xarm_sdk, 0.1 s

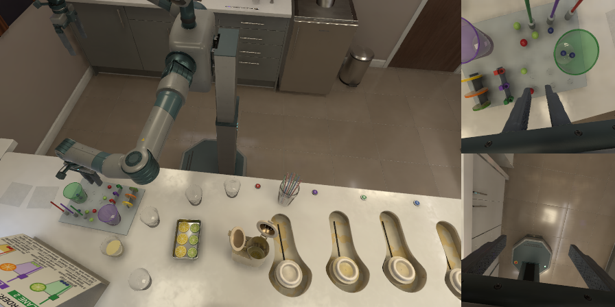R 620 1 397, 0 0 -100, 0 -100 0, 128. L 432 591 100, 0 1 -100, 98 -18 0, 29. Base. Camera -222 1100 1202, 4 -55 -83, -100 -9 1
right.set_servo_cartesian([619.9, 1.3, 396.9, 179.9, 0.1, 0.0])
right.set_gripper_position(850)
left.set_servo_cartesian([432.4, 590.9, 100.0, 179.8, -0.6, 79.5])
left.set_gripper_position(194)
base.move(0.0, 0.0, 0.0)

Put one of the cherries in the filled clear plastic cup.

right.set_servo_cartesian([620.7, 1.3, 396.4, 179.9, 0.1, 0.0])
left.set_servo_cartesian([407.9, 575.7, 69.7, 180.0, 0.1, 79.5])
